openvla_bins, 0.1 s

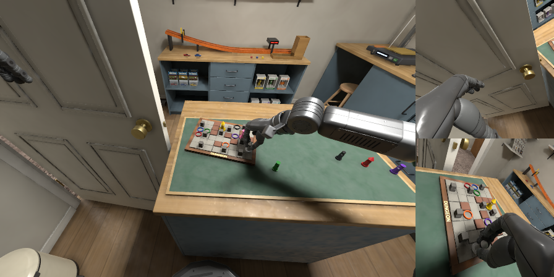R 157 23 571, -7 71 70, -54 -61 57, 5, tips 14 35 124, 24 55 126, 6 55 125, -10 43 56, -22 42 51. L -374 -85 277, -1 71 70, 14 70 -70, 96, tips 15 12 123, 21 -106 124, 4 -106 125, -13 -107 122, -28 -104 102. Base. Camera 1329, 1 -71 -70

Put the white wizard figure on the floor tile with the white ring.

128 128 128 128 128 128 0 128 125 129 129 130 129 128 129 129 128 128 128 128 128 128 128 128 128 128 128 128 255 128 128 128 128 128 128 128 128 128 128 128 128 128 128 128 128 128 128
